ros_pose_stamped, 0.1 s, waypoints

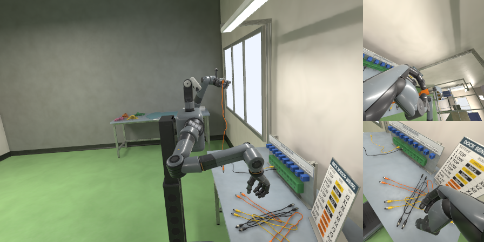R 335 -470 244, -38 17 -91, 89 34 -31, 24, tips 17 26 124, 25 67 125, 6 67 125, -14 67 121. L 304 166 744, -24 -97 8, -90 25 37, 2, tips 18 -32 108, 25 -56 110, 6 -45 63, -14 -43 56. Base. Camera 71 -1491 849, -5 98 -22, 100 4 -9
right_pose: {position: {x: 0.3345, y: -0.4699, z: 0.2435}, orientation: {x: -0.571, y: -0.793, z: 0.043, w: 0.208}}
right_gripper: {position: 0.0242}
right_thumb: {thumb_x: 0.0171, thumb_y: 0.0263, thumb_z: 0.1236}
right_index: {index_x: 0.0254, index_y: 0.0672, index_z: 0.1247}
right_middle: {middle_x: 0.0056, middle_y: 0.0668, middle_z: 0.1250}
right_ring: {ring_x: -0.0144, ring_y: 0.0673, ring_z: 0.1212}
left_pose: {position: {x: 0.3040, y: 0.1657, z: 0.7438}, orientation: {x: 0.511, y: -0.448, z: 0.336, w: 0.652}}
left_gripper: {position: 0.0017}
left_thumb: {thumb_x: 0.0179, thumb_y: -0.0321, thumb_z: 0.1076}
left_index: {index_x: 0.0247, index_y: -0.0557, index_z: 0.1096}
left_middle: {middle_x: 0.0056, middle_y: -0.0448, middle_z: 0.0633}
left_ring: {ring_x: -0.0136, ring_y: -0.0430, ring_z: 0.0562}
base: {forward: 0.0000, left: 0.0000, turn_left: 0.000}

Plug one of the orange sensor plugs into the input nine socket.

right_pose: {position: {x: 0.3343, y: -0.4699, z: 0.2435}, orientation: {x: -0.571, y: -0.794, z: 0.041, w: 0.205}}
right_gripper: {position: 0.0238}
right_thumb: {thumb_x: 0.0171, thumb_y: 0.0261, thumb_z: 0.1237}
right_index: {index_x: 0.0250, index_y: 0.0673, index_z: 0.1248}
right_middle: {middle_x: 0.0056, middle_y: 0.0662, middle_z: 0.1241}
right_ring: {ring_x: -0.0148, ring_y: 0.0672, ring_z: 0.1212}
left_pose: {position: {x: 0.3043, y: 0.1662, z: 0.7433}, orientation: {x: 0.513, y: -0.452, z: 0.330, w: 0.651}}
left_gripper: {position: 0.0000}
left_thumb: {thumb_x: 0.0202, thumb_y: -0.0385, thumb_z: 0.1047}
left_index: {index_x: 0.0247, index_y: -0.0487, index_z: 0.1051}
left_middle: {middle_x: 0.0056, middle_y: -0.0449, middle_z: 0.0632}
left_ring: {ring_x: -0.0135, ring_y: -0.0431, ring_z: 0.0571}
base: {forward: 0.0002, left: 0.0000, turn_left: -0.001}
